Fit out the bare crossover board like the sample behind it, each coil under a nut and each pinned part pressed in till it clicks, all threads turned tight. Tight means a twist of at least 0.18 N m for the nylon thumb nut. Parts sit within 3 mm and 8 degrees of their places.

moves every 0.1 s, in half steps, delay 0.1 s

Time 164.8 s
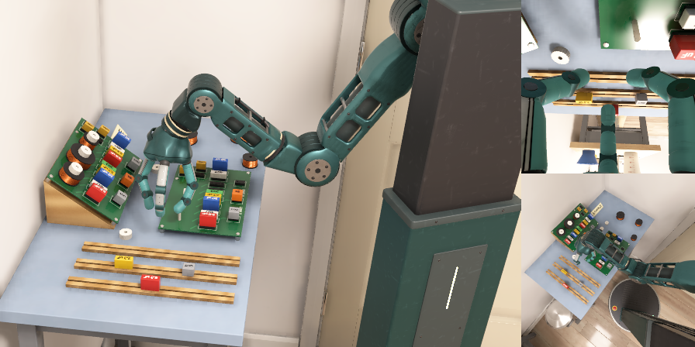C531 R467717569495593463584484447047t500468652i527516652m472516652e543695589

R455504409500500498500
R455504411500502498500
R461504420500502498500
R467504433
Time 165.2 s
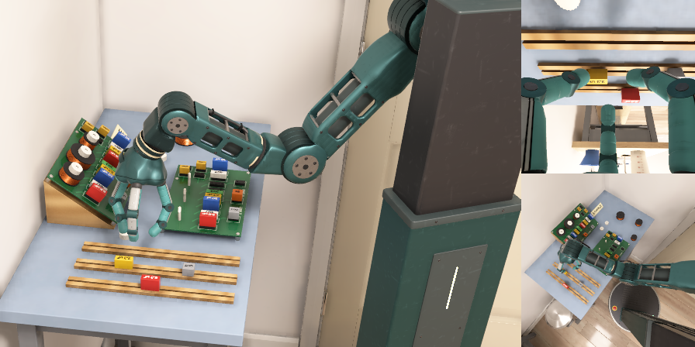C531 R457718550497593463583482447047t500468652i527516652m472516652e533688579

R477506455
R487508474498500500500
R494506489
hold
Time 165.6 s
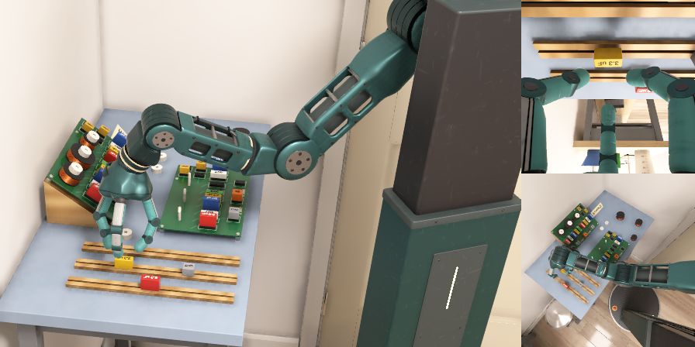C531 R453720541497593463583481447047t500468652i527516652m472516652e529683573

hold
R500514500
R500528500
R502532500500498500500
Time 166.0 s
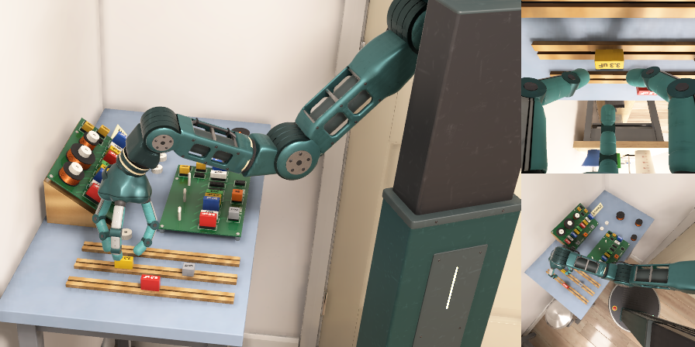C531 R452722541497593462583481447047t500468652i527516652m472516652e529683573

R502528500
R500518502
hold
hold
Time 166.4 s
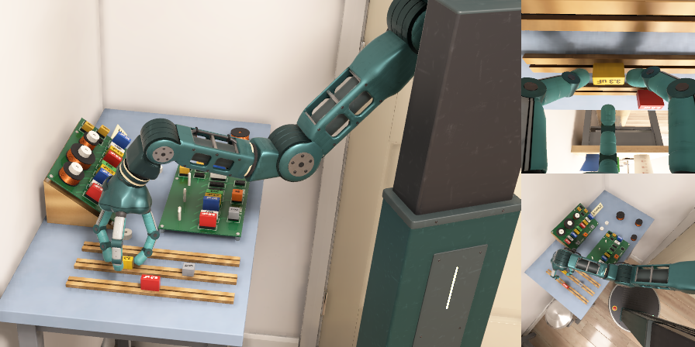C531 R452727541497593462583481448047t500468652i527516652m472516652e530684574

Rt500502500i499499500m502499500
Rt500508500i494496500m506496500
Rt500511500i491495500m510494500
Rt500508497i490494496m510494496
Rt500519490i475485485m524486486
